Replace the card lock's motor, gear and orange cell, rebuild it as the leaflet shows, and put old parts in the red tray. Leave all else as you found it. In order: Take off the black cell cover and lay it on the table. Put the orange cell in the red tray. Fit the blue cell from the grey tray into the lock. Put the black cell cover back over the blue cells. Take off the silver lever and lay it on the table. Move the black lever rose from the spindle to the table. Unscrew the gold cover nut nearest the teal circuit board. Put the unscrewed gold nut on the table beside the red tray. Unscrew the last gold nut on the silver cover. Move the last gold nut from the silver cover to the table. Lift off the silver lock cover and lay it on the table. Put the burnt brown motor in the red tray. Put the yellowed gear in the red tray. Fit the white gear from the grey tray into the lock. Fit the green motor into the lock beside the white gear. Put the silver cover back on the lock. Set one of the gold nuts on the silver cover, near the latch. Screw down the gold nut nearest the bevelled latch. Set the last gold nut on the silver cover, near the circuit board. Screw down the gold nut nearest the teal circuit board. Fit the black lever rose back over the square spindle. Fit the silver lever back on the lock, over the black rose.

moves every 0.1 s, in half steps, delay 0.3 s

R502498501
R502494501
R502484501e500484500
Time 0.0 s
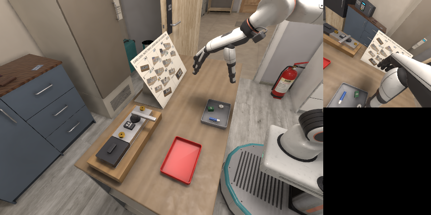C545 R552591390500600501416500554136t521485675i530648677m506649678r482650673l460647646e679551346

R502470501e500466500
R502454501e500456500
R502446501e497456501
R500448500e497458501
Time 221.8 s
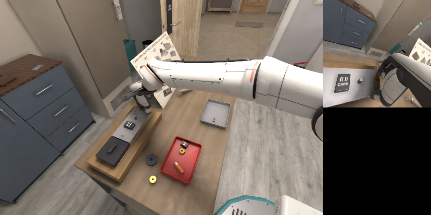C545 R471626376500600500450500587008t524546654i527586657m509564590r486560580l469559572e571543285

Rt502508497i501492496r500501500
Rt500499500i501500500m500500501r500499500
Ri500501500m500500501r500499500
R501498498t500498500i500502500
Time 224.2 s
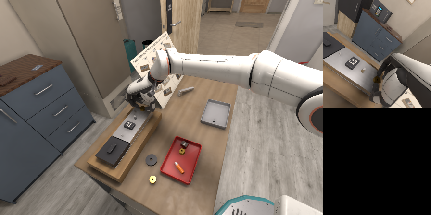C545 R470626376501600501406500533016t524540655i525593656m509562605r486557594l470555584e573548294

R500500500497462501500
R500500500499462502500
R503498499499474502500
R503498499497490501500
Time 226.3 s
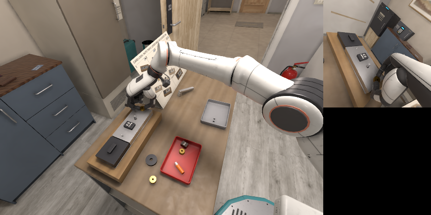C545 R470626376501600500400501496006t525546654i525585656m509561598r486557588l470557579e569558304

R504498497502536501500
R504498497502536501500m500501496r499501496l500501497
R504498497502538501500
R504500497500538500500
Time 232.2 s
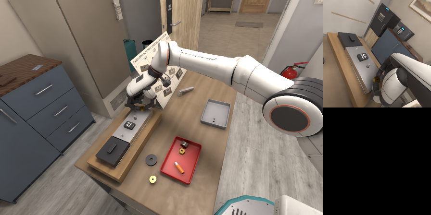C545 R470626376500600500400500493012t524541654i525587657m509562605r486557594l470556585e569559304

Rt502517494i503483492m500500495r500500496l501501496
R503496499500510500500i503483492m500500496r500501496
R503498499500526500500m500500496r500501496l501501497
R504498497500534500500t503517493m500500496r500501496l500501497
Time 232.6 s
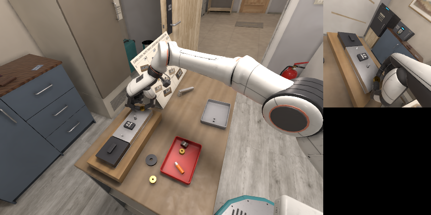C545 R470626376500600500400500493007t524546654i525586656m509561599r486557589l470557580e569559304

R504498497502536501500m500500496r500501496l500501497
R504498497502536501500m500500496r500501496l500501497
R504498497502536501500t504517492m500501497r500501497l500501497
R502498496502536501500
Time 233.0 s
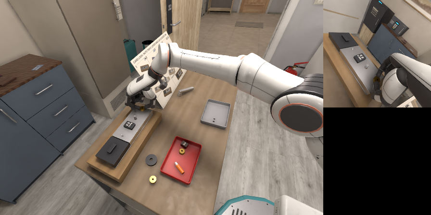C545 R470626376501600500401501512006t523546654i527585656m509561594r486558584l470558576e571552299

R502498496503538499500m500502498r499502498
R502498496501538498500
R502498496500536500500
R502498496502536501500
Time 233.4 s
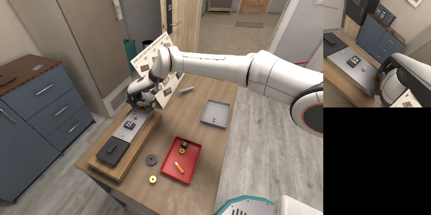C545 R470626376500600500408500539006t522546654i527585656m509562591r486559581l469559573e573546293

R502498496503536499500
R502498496501536498500
R502498496501536498500
R502498496503534499500t506517492r500501499
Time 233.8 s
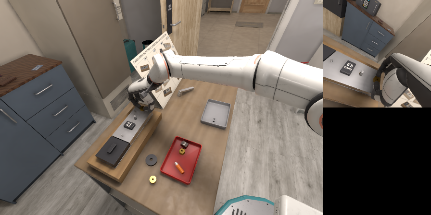C545 R470626376500600500424500565007t522546654i527585656m509564589r485560580l469559572e573544289

R500498496503530499500
R500498496503524499500
R499498497501518498500
R499498497501512498500
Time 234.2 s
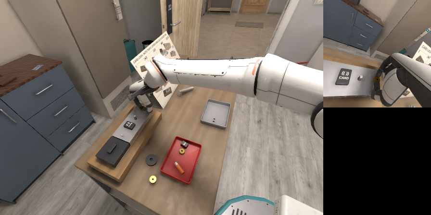C545 R471626376500600500441500581007t523546654i527585656m509564589r486561580l469559572e572543286

hold
hold
Rt505516492i502484492
Rt503508497i501492497
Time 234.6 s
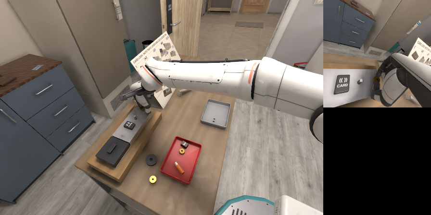C545 R471626376500600500451500587007t523546654i527585656m509564589r486561579l469559572e571543285

Rt500499500i500499500
Ri500501500
Rt500498500i500502500
Rt500498500i500502499
Rt500497500i500503500
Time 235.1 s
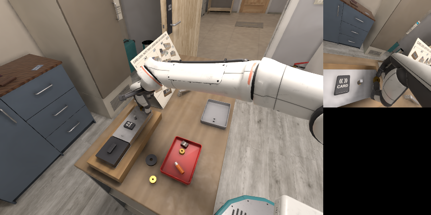C545 R470626376500600501451500587010t523544654i526587657m509564589r486561579l469559572e571544285

Rt501496500i499506500m500499506r500499502l500499502
Rt501498500m500499508r500497509l501497507
Ri498502500m500500508r500498506l501498505
Ri499500500m500500508r500499504l501498508
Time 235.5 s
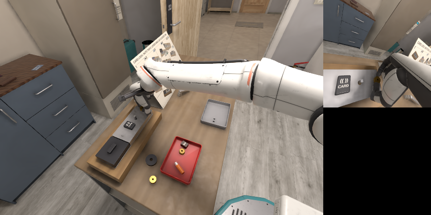C545 R470626376500600501451500587014t523541654i526590657m509563591r486561580l469559573e571544285

R503498499500490500500m500499507r500498505l501499506
R503498499500474500500m500499506r500497505
R502498501499466502500m500500503r500498504
R500496500499464502500r500500503l500500501
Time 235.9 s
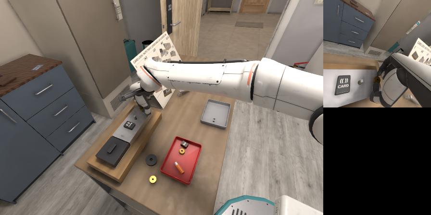C545 R470626376501600501446500584016t524541654i524593657m509562603r486557589l470555583e571543285

R502496501499462502500m500500501r500501502
R502496501499462502500r500501502
R501498503499462502500r500501501
R500498500499464502500
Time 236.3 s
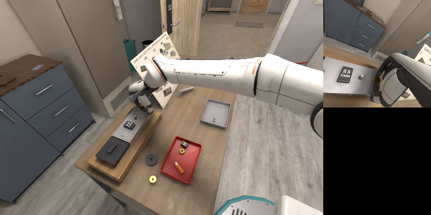C545 R470626376501600501428500569016t524541654i525593657m509562605r486556593l469555584e573543288

R500498500499464502500
R502496501499462502500
R502498501499462502500
R500500500497462501500
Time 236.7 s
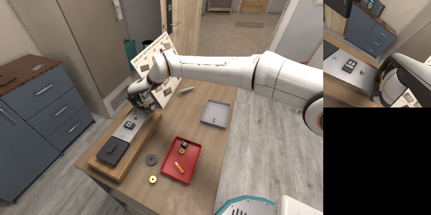C545 R470626376501600501411500546015t524541654i525593657m509562605r486557594l469555584e573546292

R501498498497462501500
R500498500497464501500
R500498500497464501500
R501500498497462501500
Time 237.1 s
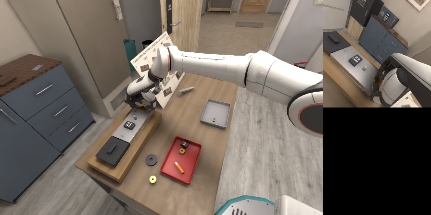C545 R470626376501600501402501519015t524541654i525593657m509562605r486557594l469555584e572550297

R503500499497472501500
hold
hold
R501498498i500499500
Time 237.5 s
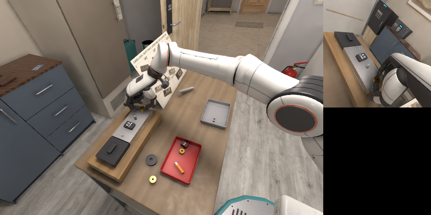C545 R470626376501600501400501494015t524541654i525593657m509562605r486557594l469555584e569558304

Rt500505500i500495500
hold
Rt501504500i501495500
Rt501497500i501495500
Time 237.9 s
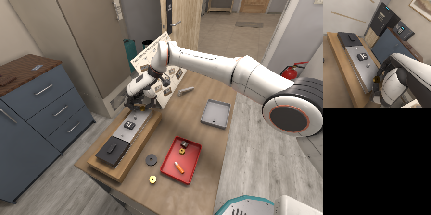C545 R470626376501600500400501493014t524542654i525592657m509562605r486557594l469555584e569559304

Rt500498500i500499499
Rt501506497i501493496m500500498r500500498l501500498
Rt501513495i502487493m500499495r500500496l501501496
Rt501509497i502490496r500500496
R503496499502508501500t501507498i501492497m500500495r500500496l501501496
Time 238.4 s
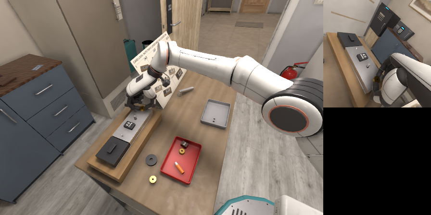C545 R470626376501600500400501493010t524543654i525587656m509562605r486557593l470555584e569559304

R503496499502524501500m500500495r500500496l501501497
R504496497500534500500t501508498i501491497r500500496l501501497
R504498497500538500500t502510496i502489495m500500496r500501496l500501497
R503498499502538501500t502512495i502487494m500500496r500501496l500501497
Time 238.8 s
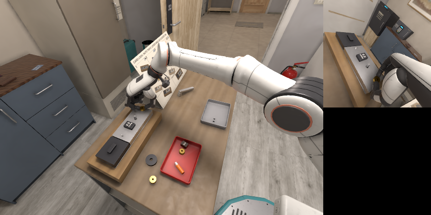C545 R470626376501600500400501505008t524545654i525586656m509561597r486557587l470557578e570556302

R503498499502536501500t503513494i503486493m500500496r500501496l500501497
R502498496502536501500t503515494i503485492m500501496r499501496l500501497
R502498496502538501500t503517493i503483491r499501497l500501497
R502498496502538501500i503484492m500502498r499502498
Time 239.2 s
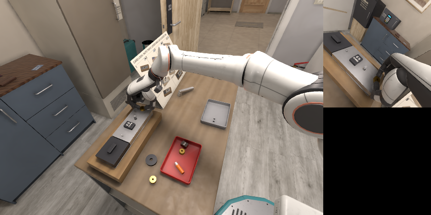C545 R470626376501600500404501529007t523545654i525586656m509561593r486558583l470558575e572549296

R502498496503538499500t504518493i503483492m500502498
R502498496503536499500r500502499
R503498495503536499500
R502500496501536498500
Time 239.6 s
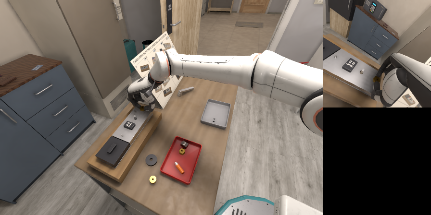C545 R470626376500600500418500557007t522546654i525585656m509564589r486559580l469559572e574545291

R500500496501538498500
R500500496502534501500
R500498496502530501500
R502498496501526498500t507517492r499501500
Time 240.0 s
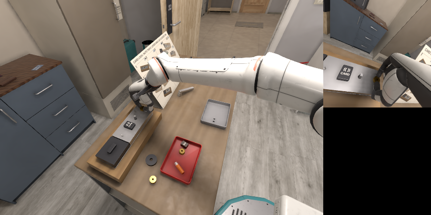C545 R470626376500600500437500577007t521546654i525585656m509564589r486560579l469559572e573543287

R501500498501520498500
R501500498501512498500
hold
hold
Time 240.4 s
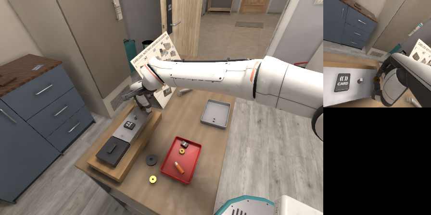C545 R471626376500600500450499587007t521546654i525585656m509564589r485561580l469559572e571543285

R500500496500510500500
R500500496500520500500
R500500496500524500500
R500500496500524500500
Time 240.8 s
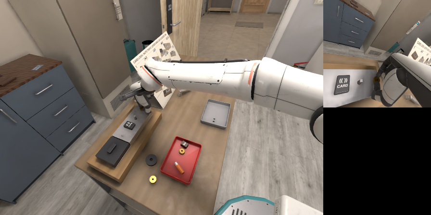C545 R471626376500600500455499589007t521546654i525585656m509564589r485561580l469559572e571544285

R500500496500524500500t508518492
R500500496501524498500
R502500496501524498500
R500500496500526500500
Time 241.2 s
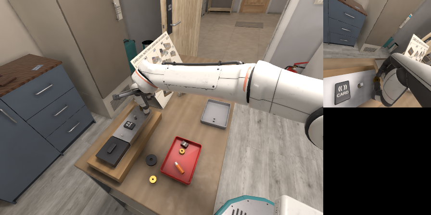C545 R471626376499600500469500595007t521546654i525585656m509564589r485561580l469559572e568545284

R500500496500526500500
R500502496501524498500
R500502496501524498500
R500502496500522500500
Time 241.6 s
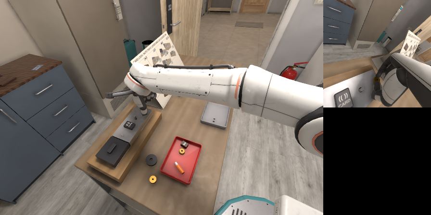C545 R471625376499600501486499599007t521547654i525585657m509564589r485561580l469559572e565547284

R500502496498514499500
hold
hold
R500500496t507513495i502487494
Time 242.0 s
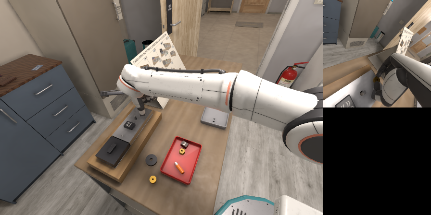C545 R471625376500600500500500600007t521547654i525585657m509564589r485561580l469559572e562550285

Rt503504498i501495498
Rt500499500i500501500
Rt500498500
R501500498t500497500i500502499
Rt500497500i500502499
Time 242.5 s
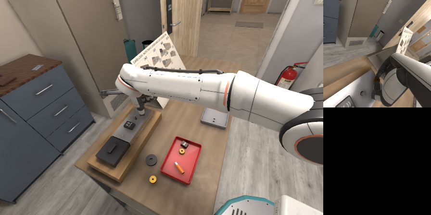C545 R470625375500600500500500600008t521546654i525587657m509564589r485561580l469559572e562550285

R503496499t500494501i499506500m500499503r500499502l500499502
R503492499t501494501i499509500m500499508r500500505
R503480499t502495501i499506500m500499508r500498505l501497507
R502468496502498501500m500500509r500498509l501499504
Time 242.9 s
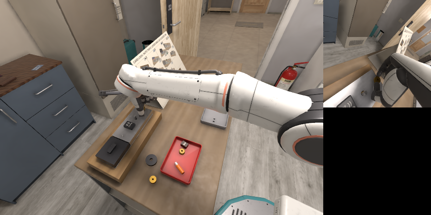C545 R470626375500600500501500600013t521543654i525590656m509564589r485561580l469559572e561550285

R508460477500488500500i500499500m500500508l501498507
R515462451500478500500t501500500m500499507r500499507l501499506
R518476428500472500500r500500503l501499505
R520496411500470500500r500499502
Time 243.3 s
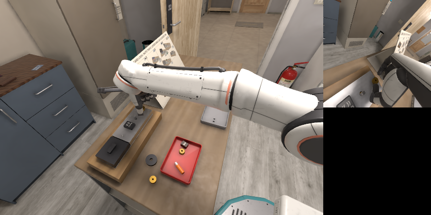C545 R471620373500600500497500600020t523538655i524596656m509563601r486558589l469557579e564548283

R523512406500468500500m500500501
R524518407500466500500l500500501
R522522407497468501500r500500501
R521526409497468501500
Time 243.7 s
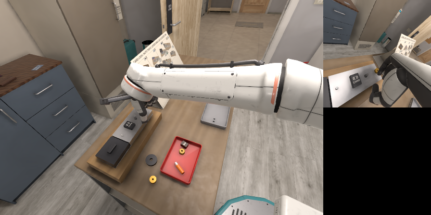C545 R475619353500600502471498596019t524538655i524595656m509562605r486557593l470556584e576536272

R523528410498468499500
R523530410498468499500
R523530410496466500500
R521530414496468500500
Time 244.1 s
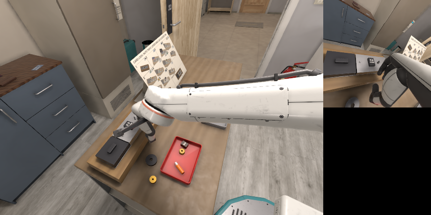C545 R479624335500600502451498587019t524538655i524595656m509562605r486557594l469555585e588529264

R520530420497470501500
R519530426498472499500
R516526436498476499500
R514522444496480500500
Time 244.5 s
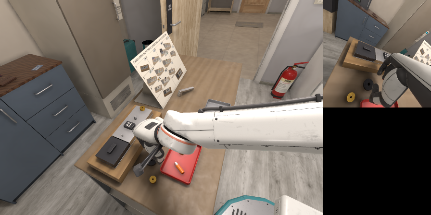C545 R483631316500600502432499573019t524538655i524595656m509562605r486557594l469555585e597526258

R510518455496484500500
R508514468497488501500
R505506482
R503500495498498499500
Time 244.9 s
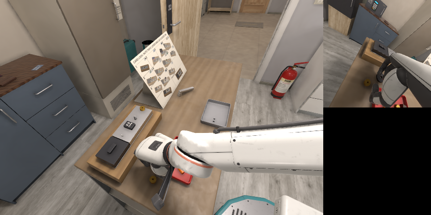C545 R485637303500600501420499560019t524538655i524595656m509562605r486557594l469555585e601525255

R500498500
hold
R500502500
R496516495
